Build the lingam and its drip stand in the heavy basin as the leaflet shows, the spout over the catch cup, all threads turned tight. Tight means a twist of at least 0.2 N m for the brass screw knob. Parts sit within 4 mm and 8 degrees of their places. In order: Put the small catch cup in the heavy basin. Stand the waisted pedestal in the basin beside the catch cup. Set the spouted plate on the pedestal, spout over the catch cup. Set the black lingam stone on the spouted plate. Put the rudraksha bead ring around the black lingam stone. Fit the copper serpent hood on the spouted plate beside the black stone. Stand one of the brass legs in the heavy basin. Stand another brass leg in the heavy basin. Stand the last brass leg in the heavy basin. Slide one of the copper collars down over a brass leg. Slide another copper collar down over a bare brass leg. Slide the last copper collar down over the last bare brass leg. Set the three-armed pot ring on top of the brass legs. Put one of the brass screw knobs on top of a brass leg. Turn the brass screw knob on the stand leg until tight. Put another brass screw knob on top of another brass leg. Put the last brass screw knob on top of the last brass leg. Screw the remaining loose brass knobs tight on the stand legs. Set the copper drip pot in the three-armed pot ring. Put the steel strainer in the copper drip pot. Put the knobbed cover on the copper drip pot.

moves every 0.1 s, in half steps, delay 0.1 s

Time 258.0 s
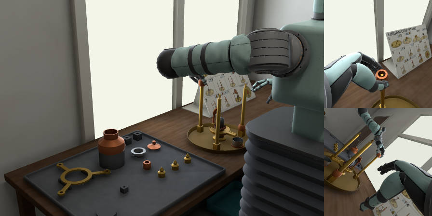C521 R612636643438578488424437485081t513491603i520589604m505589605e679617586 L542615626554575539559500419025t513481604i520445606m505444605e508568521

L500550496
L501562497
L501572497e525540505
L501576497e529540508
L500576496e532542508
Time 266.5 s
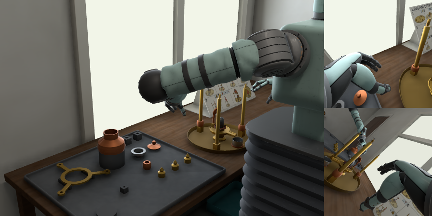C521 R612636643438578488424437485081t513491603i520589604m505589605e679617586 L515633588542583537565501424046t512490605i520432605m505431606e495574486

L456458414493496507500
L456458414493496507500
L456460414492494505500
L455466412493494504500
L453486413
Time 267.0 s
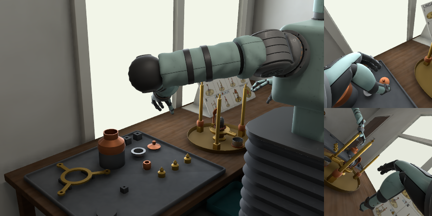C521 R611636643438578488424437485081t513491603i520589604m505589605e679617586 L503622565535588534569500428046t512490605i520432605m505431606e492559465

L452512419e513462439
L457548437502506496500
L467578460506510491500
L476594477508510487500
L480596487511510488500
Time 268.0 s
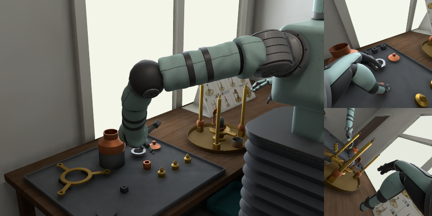C521 R611636643438578488424437485081t513491603i520589604m505589605e679617587 L487654544550579537560500420046t512490605i520432605m505431606e492564465

L498522497503502498500
hold
hold
hold
L500498500
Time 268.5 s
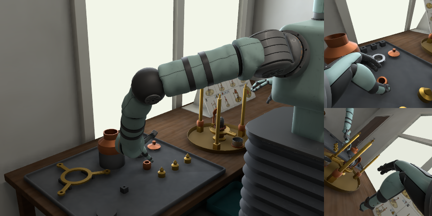C521 R611636643438578488424437485081t513491603i520589604m505589605e679617587 L486660544552576538559500419046t512490605i520432605m505431606e493569468

hold
hold
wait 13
L502498499
L502508499
L501518497
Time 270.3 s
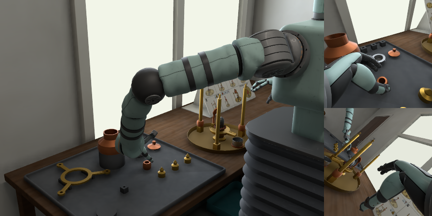C521 R611636643438578488424437485081t513491603i520589604m505589605e679617587 L486660544552577538559500419046t512490605i520432605m505431606e493569469

L502524499
L502526499t500497500i500503500m500503500
L502522499t500495500i500505500m500505500
L500514500t500495500i500505500m500505500
L502506499t500495500i500505500m500506500
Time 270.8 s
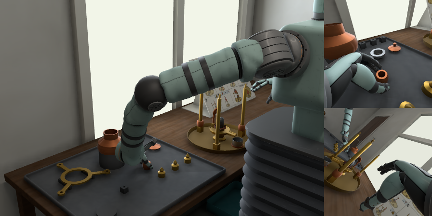C521 R611636643438578488424437485081t513491603i520589604m505589605e679617587 L486667544552576538559500419039t513487605i520435605m505435606e495575471

Lt500496500i500505500m500506500
Lt500496500i500505500m500506500
Lt500496500i500505500m500506500
Lt500495500i500505500m500501500
Lt500499500i500501500m500502499
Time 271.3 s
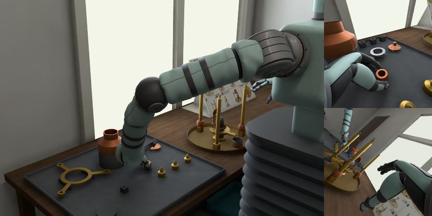C521 R611636643438578488424437485081t513491603i520589604m505589605e679617587 L486668544552577538559500419028t513482605i520442606m505442606e495576472

Lt500493498i500502499m500504498
Lt501487496i499505498m500508497
Lt501483495i499508498m500509497
hold
hold
hold
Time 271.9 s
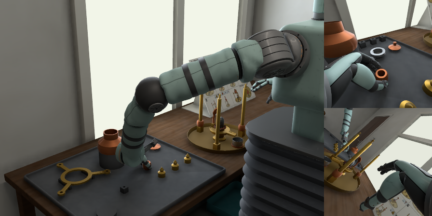C521 R611636643438578488424437485081t513491603i520589604m505589605e679617587 L486668544552577538559500419025t513480604i520443605m506443605e495576472

hold
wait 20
L502482499
L502464499
L502444499
L504426500
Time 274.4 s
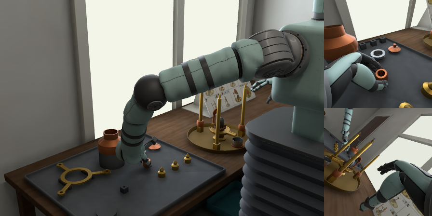C521 R611636643438578488424437485081t513491603i520589604m505589605e679617587 L486664544552577538559500419025t513480604i520443605m506442605e494573470

L511410502
L516398506500498500500t502485497m499509497
L519396507
L520394509
L521394510501500497500
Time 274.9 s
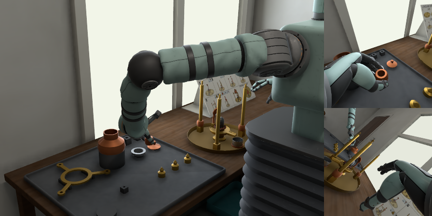C521 R611636643438578488424437485081t513491603i520589604m505589605e679617586 L489640545551577538560500420025t513480604i520443605m505443605e492555461

L524396511501498497500
L531398515
L542404521500498500500
L557420530500498500500
L574440538
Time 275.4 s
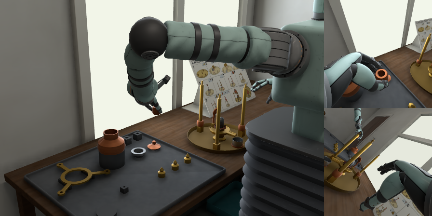C521 R611636643438578488424437485081t513491603i520589604m505589605e679617587 L496613549550577540562500421025t513480605i520443605m505443605e494536456

L586464544
L590484547502498499500
L591492548502496499500e486556548
L592494550e484546560
L594496549502498499500e488548574
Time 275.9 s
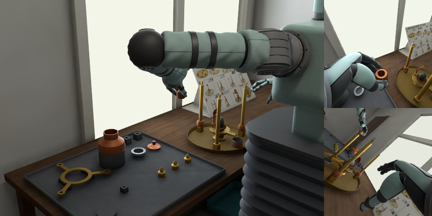C521 R611636643438578488424437485081t513491603i520589604m505589605e679617587 L519605562550577540563500423025t513480605i520443605m505443605e492545460

L594496549e494546587
L593498547500498500500
L589496545
L578498540501498502500
L567500533
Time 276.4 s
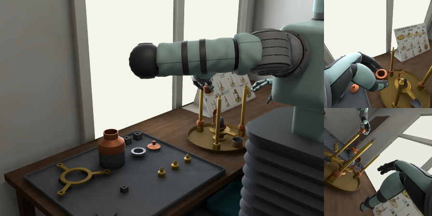C521 R612636643438578488424437485081t513491603i520589604m505589605e679617587 L544605576549577541565499424025t513480605i520443605m505443605e491557484

L545514521
L524528508e514530525
L509528499t500484496e508522509
L501520497e504516500
L500512496e502510499
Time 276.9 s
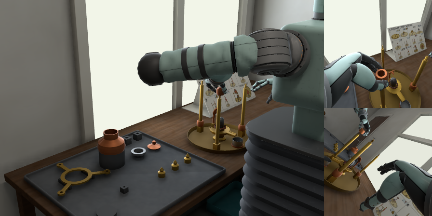C521 R612636643438578488424437485081t513491603i520589604m505589605e679617586 L555610582548577542565500424025t513480605i520443605m505443605e495566496

hold
hold
hold
hold
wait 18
L499500498
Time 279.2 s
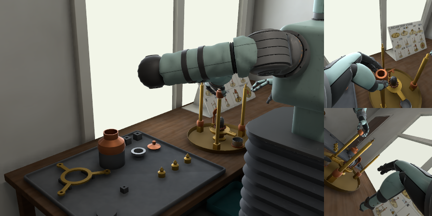C521 R612636643438578488424437485081t513491603i520589604m505589605e679617587 L555612582548577542565500424025t512480604i520443605m505443605e495567496

L499502498
L498504497
L500506496
L501516497
L501526497
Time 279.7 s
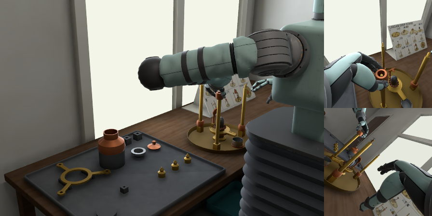C521 R612636643438578488424437485081t513491603i520589604m505589605e679617587 L555614582548577542565500424025t512480604i520443605m505443605e495568495

L501538497
L501550497e511534495
L501564497e515540493
L500574496e518548491
L500578496e521550491
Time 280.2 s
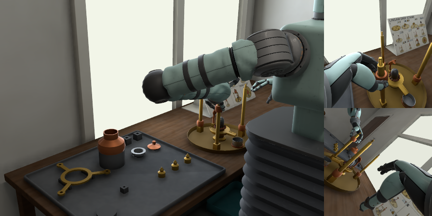C521 R612636643438578488424437485081t513491603i520589604m505589605e679617586 L555629582548577542565500424025t512480604i520443605m505443605e498577494

L501576497e522550493
L500576496e523548492
L500576496e526546493
L499566498e526538495
L499554498e522532498
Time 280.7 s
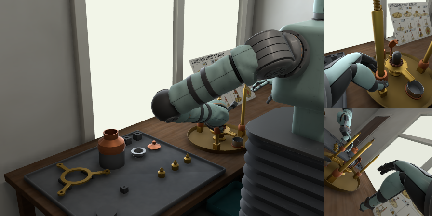C521 R612636643438578488424437485081t513491603i520589604m505589605e679617587 L555651582549577542565500424025t512480604i520443605m505443605e504591492

L500542496e518526498
L500532496e513520499
L501518497
L501508497
hold
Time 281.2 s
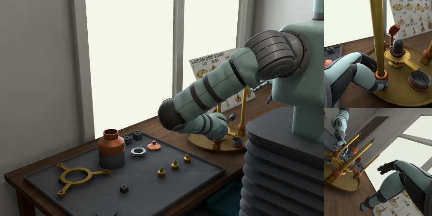C521 R612636643438578488424437485081t513491603i520589604m505589605e679617587 L555661582549577542565500424025t512480604i520443605m505443605e509597491

Li499508498m500508498
hold
hold
hold
hold
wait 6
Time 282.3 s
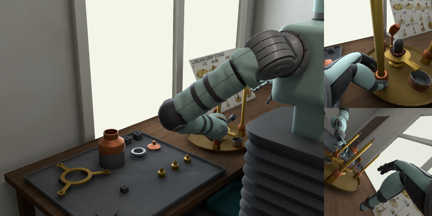C521 R612636643438578488424437485081t513491603i520589604m505589605e679617587 L555661582548577542565500424025t512480604i520443605m505443606e509598491

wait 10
L499498498t502486496i499507498m500507497
Lt501493499i499503499m500503499
Lt499500500i500499500m500499500
Lt499501500
Lt500501500i500498500m500498500
Lt500502500i500498500m500498500
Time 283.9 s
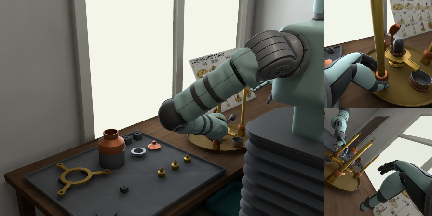C521 R612636643438578488424437485081t513491603i520589604m505589605e679617587 L555661582548577542565500424029t512483605i520441605m505441606e509598491

Lt500503500i500496500m500496500
Lt500507500i500493500m500492500
Lt500505500m500494500
Lt500503500
hold
hold
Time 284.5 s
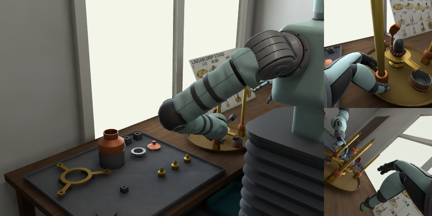C521 R612636643438578488424437485081t513491603i520589604m505589605e679617587 L555661582548577542565500424042t512488605i520434605m505433606e509598491

hold
Lt500499500
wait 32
R498490494501502497500t500508501i500494501m500497500 L495486492
R497482492501504494500t500513501i500488501m500491500 L485472484
R497472488501506490500t500515501i500486501m500488500 L474458474
R496464483500508486500t500513500i500489500m500488500 L463448469498502501500t500497500i500503500m500504500
R494454480499512484500t500513500i500489500m500488500 L453442464497508507500t500495500i500505500m500506500e453428476
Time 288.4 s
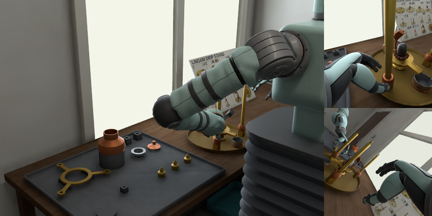C521 R611632642443582491419442488060t513504605i520576606m505579605e681617585 L550654578548577542565500424041t512488605i520434605m505434606e505594488

R491448479500514481500t500512500i500489500m500488500 L444442462496514512500t500495500e451412479
R492444477501514480500t500506500i500490500m500488500 L439450465494520516500i500501500m500502499e456406483
R491442475500514478500t500504500i500495500m500495500 L437460469491524520500t501491498i500504499m500504498e465404490
R488442474500516478500t500502500i500496500m500495500 L435464470491526523500t500498499i500501500m500501499e472404494
R488442474500516478500t500507499i500495499m500497499 L437466469491526523500t500501500m500500501e481406496
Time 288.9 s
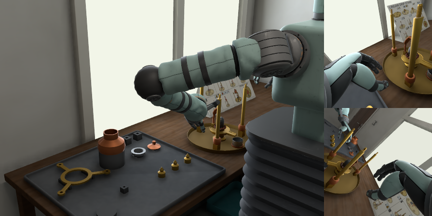C521 R609618636460591498409460499034t513516605i520562606m505564605e689612586 L534642569542586530551505414027t513479604i520440605m505441604e494571482

R486444471499516479500t500501500i500499500m500498500 L439466468490526521500
R478446466500516481500t500505499i500497499m500497499 L438464471490528521500
R467452460500516481500t500498500i500501500m500499500e497466554 L438466471491528523500
R457456456500518481500e483464566 L438466471491526523500
R447466451497518485500m500501501e468466568 L442468473492526522500
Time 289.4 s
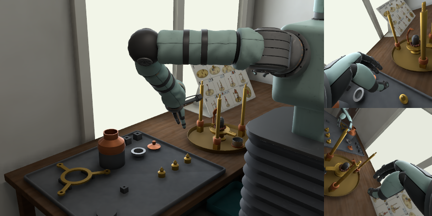C521 R603604627479598503403479515027t513520604i520559605m505560605e693602597 L517633560528595514527506404030t513482604i520439605m505440606e490547480

R440478448495516489500i500501500e451472565 L446470480493528522500
R437486448497514492500e439484556 L454472487495532518500
R435492447498514497500e426494548 L460472493497532514500
R435496447498514497500e415500541 L464474500499532513500
R435498447497512495500e406502535 L469476503499534513500
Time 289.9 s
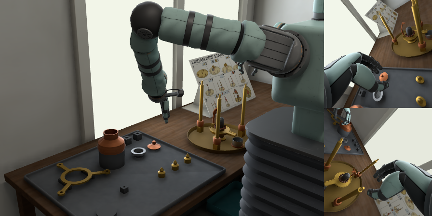C521 R586601614489599504405489530030t513518604i520560605m505561606e679596614 L503626556515599504499505400030t513482604i520439605m505440606e492531482

R433496448496512498500e399500528 L473476506500534512500
R433496448496514498500e394500521 L477478508502534511500
R436496449497512495500e392498513 L479480511504534509500
R436496449498512497500e392494503 L481480515504532507500
R435496447498514497500e394492495 L484480515503532505500
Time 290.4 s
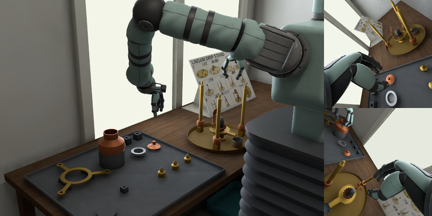C521 R568601600494600503409494542030t513518604i520560605m505561606e651596621 L495621559506600503466505406030t513482604i520439605m505440606e494527486

R436496449498512497500e399488487 L485480517503534505500
R434496450498510497500e404488481 L486480519504534507500
R435498451498508497500e412490474 L489482519506534506500
R434500457 L489482519505534504500
R430502462497500499500 L490484521503534505500
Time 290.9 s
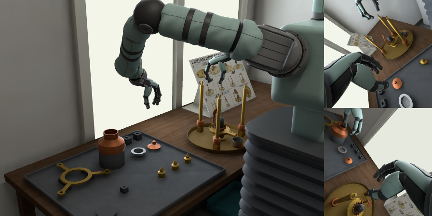C521 R549601586499600502414498550030t513518604i520560605m505561606e623592617 L491616564503600506437506423030t513482604i520439605m505440606e494529491

R427506469498494501500 L489482524505534504500
R426506474499486503500 L490482521505532504500
R426508481500482504500 L490482521505532504500
R426510486500480504500 L490482521505534504500
R430510488499478506500 L490482521503534505500
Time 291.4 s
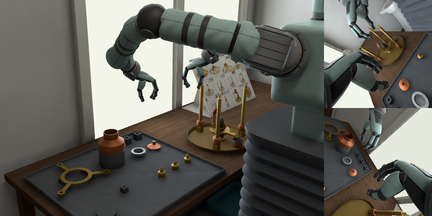C521 R527604579499600502409499542030t513518604i520560605m505561606e607590608 L487612570502599510415507447030t513482604i520439605m505440606e495533500

R436508489499478506500 L490484521503534505500
R443506489500482504500e474476493 L491484520505530504500
R451506491500484504500e477468501 L495486518505526504500
R461504494499488506500e483476499 L494488513503522505500
R470500498499490506500 L497490509502518503500
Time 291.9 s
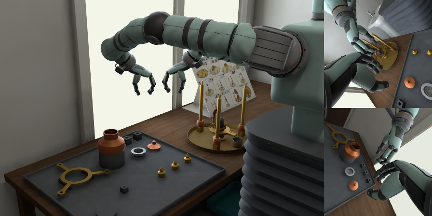C521 R510607576497600502403497526030t513518604i520560605m505561606e598583605 L483609576501599514404505474030t513482604i520439605m505440606e499540511

R480500499499492503500 L500490507501512502500
R487498499499494503500 L503492505501506502500
hold
R502498499
hold
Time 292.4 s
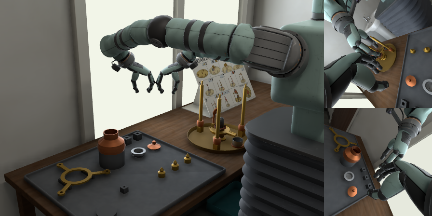C521 R505608575495600502402495520030t513518604i520560605m505561606e595581603 L482607578501599515402504482030t513482604i520439605m505440606e502543516

hold
R503496501
L503496498500502500500
R504496502
R507496503
hold
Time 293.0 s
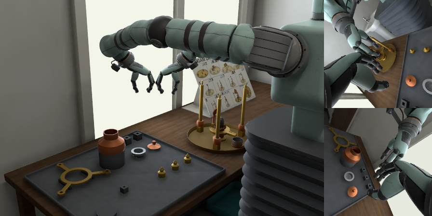C521 R505608575495600502402495521030t513518604i520560605m505561606e595581603 L482607578502599515402504483030t513482604i520439605m505440606e502543517

hold
hold
B500502500
B500509500
B500519500
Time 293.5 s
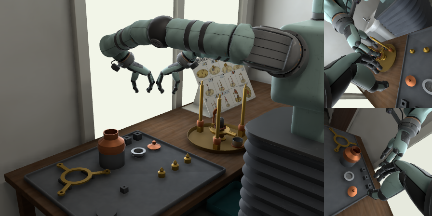C521 R506607575495600501402495521030t513518604i520560605m505561606e595581603 L482607577501599514402504483030t513482604i520439605m505440606e502543516

B500530500
B499540501
B499548501
L499498491 B499556501
B499561501
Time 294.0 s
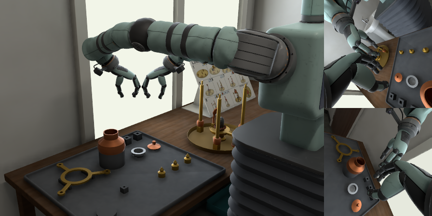C521 R491607560495600501402495520030t513518604i520560605m505561606e582581590 L467607562501599514402504483030t513482604i520439605m505440606e489543503

B500564501
B500565501
B499565501
B499563501
B499559500
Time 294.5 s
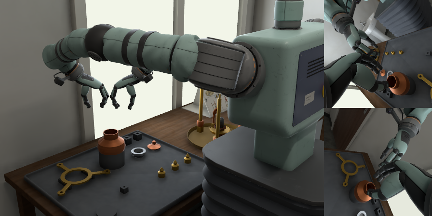C521 R466608533495600501402495520030t513518604i520560605m505561606e558581565 L442608536502599515402504482030t513482604i520439605m505440606e465543477

B499553500
B500546501
B500537501
B500527500
B500517500
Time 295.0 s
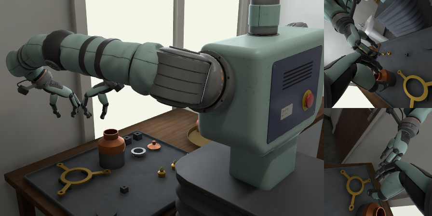C521 R448608514495600502402495520030t513518604i520560605m505561606e539581545 L424608516502599515402504482030t513482604i520439605m505440606e446543457

hold
hold
B500500500
R503500501 L505500497
R498510494e496518493 L500512493e496522498
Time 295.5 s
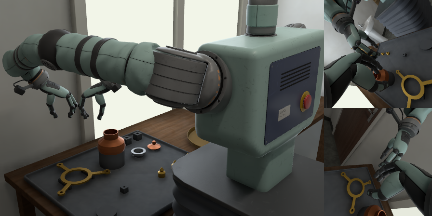C521 R447608513495600501402495520030t513518604i520560605m505561606e536581542 L423607515501599514402504482030t513482604i520439605m505440606e443543454

R498524494e495536496 L498524494e491534496
R499536498e494550499 L501534497e488542496
R501542502e494556499 L503540501e488546496
R505548504e497558499 L506548501e486552497
R506544501500500500500e496554500 L507544500499500498500e486548497
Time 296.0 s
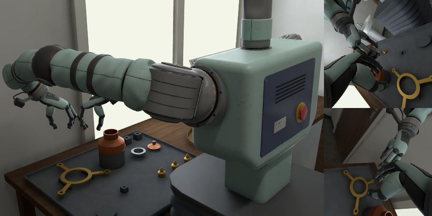C521 R446618513495600501402495520030t513518604i520560605m505561606e535592541 L422618515501599514402504482030t513482604i520439605m505440606e440551452

R503540498e494552502 L505540497e486544497
R503538498e494552502 L503538498500500500500e485544495
R502534499e492550503 L503534498e485540495
R502534499e492550503 L503534498e485540495
R503538501e492552503 L504538500e486544497
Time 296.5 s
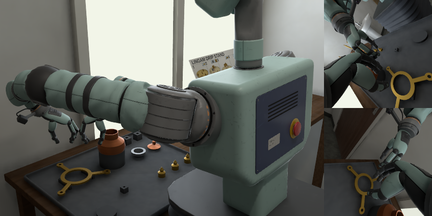C521 R446630513495600501402495520030t513518604i520560605m505561606e534607542 L422630515502599514402504482030t513482604i520439605m505440606e436563450

R503536501e492552503 L504536500e485542498
R504536500e492552503 L502534499e483542496
R504536500499500498500e492552503 L503534498e483544496
R503534501e490552504 L504536500e485544498
R503536501e490554504 L504536500e485546498
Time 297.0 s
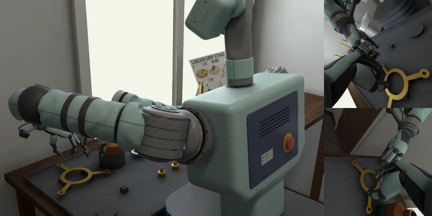C521 R446641513496600501402496520030t513518604i520560605m505561606e532622542 L422641515502599514402504482030t513482604i520439605m505440606e431573447

R502538499e492556503 L504536500e483546496
R503536498501500502500e491556501 L503534498e483546496
R504532500e491556501 L503532498e482546495
R504528500e488556500 L504528500e482546495
R503520498e483554499 L504520500e483542492
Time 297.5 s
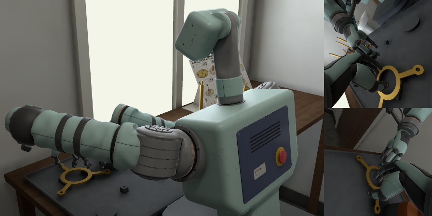C521 R446652513496600501402495520030t513518604i520560605m505561606e530637543 L423652515502599514402504482030t513482604i520439605m505440606e425585444

R502510499e487540494 Le487532494
R503498501501500502500e496518493 L503496498501500502500
hold
hold
hold
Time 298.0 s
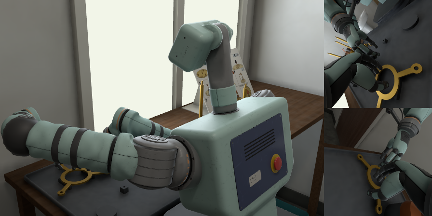C521 R446653513495600502402494520030t513518604i520560605m505561606e527646541 L423653514501599515402503482030t513482604i520439605m505440606e423590441

hold
R495508508t500501500m500499499e501494509 L495510508t500499500m500501499
R490516514t500505500i500498500m500497499e500488519 L491516515499500498500i500501500
R484524522t500501500i500499500m500499500e501482528 L485524524
R481528529500502500500t500504500i500498500m500498500e501476531 L478530529500502500500i500501500
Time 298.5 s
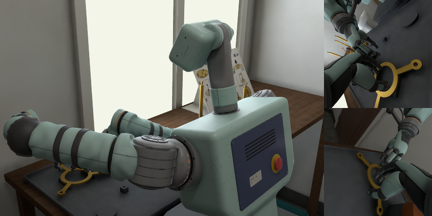C521 R444656515495600502402495520026t513520604i520559605m505559605e528645543 L421656517502599514402505482028t513481604i520440605m505441605e423592444

R481526529t500498500i500501500m500501500e500472529 L478528529
R480522525i500501500e497472525 L483522525
R486514519498500501500i500501500e497478518 L490514518
R494508513e499484513 L495508510
R499502506 L499502506
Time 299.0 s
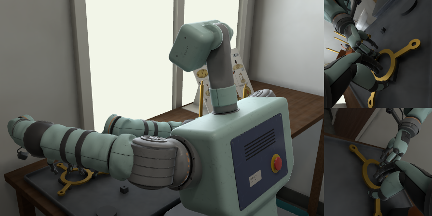C521 R439663521495600501402495521028t513519604i520560605m505560605e527638550 L415663524503599514402505483028t513481604i520440605m505441605e427599456

hold
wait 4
R503498498 L506498498
hold
L506498498
hold
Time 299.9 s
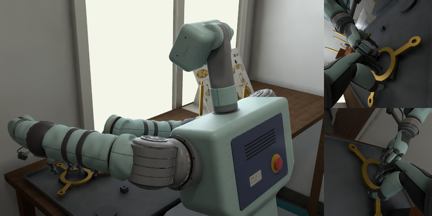C521 R438663522495600501402495521028t513519604i520560605m505560605e528637551 L415663524502599514402505483028t513481604i520440605m505441605e428600458

hold
R503506501 L505504497
R503514501t500502500i500498500m500498500 L505512497t500498500i500502500m500502500
R503516501t500504500i500496500m500496500 L506514498t500495500i500504500m500504500
R503512501i500496500m500496500 L506512498498500501500i500504500
R503506501t500504500i500496500m500496500 Lt500496500i500504500m500504500
